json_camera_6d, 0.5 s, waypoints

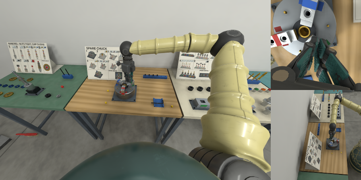R -49 -80 698, 0 71 71, 56 -59 58, 5. Base. Head -15 45. Camera 1426, 0 -71 -71
{"arm": {"position": [-0.049, -0.080, 0.698], "rotation": [-0.829, -0.396, 0.395, 0.559, -0.588, 0.584], "gripper": 0.005}, "base": [0.000, 0.000, 0.000], "head": [-0.261, 0.785]}

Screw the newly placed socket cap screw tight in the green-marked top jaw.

{"arm": {"position": [-0.048, -0.079, 0.698], "rotation": [-0.055, -0.706, 0.706, 0.998, -0.040, 0.038], "gripper": 0.000}, "base": [0.000, 0.000, 0.000], "head": [-0.259, 0.784]}
